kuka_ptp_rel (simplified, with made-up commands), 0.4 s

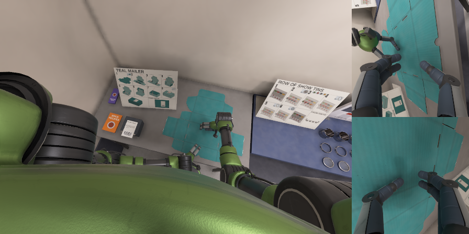R joints -7 3 70 -6 -72 -86, 443 -105 29, -4 56 -83, -8 82 56, 30, tips 0 -22 144, 12 24 147, -12 24 147. L joints -73 -18 96 -8 -71 49, 265 -66 87, 69 -34 -64, -57 28 -77, 39, tips 0 29 146, 12 -27 147, -12 -27 147. Torso joints 821. Base. Camera 84 16 1002, 38 9 -92, 24 -97 0

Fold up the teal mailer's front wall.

R: GRIP(64.2)
L: PTP_REL {A1 -3.41, A2 1.37, A3 -6.43, A4 -0.67, A5 4.70, A6 3.78}
L: GRIP(39.2)
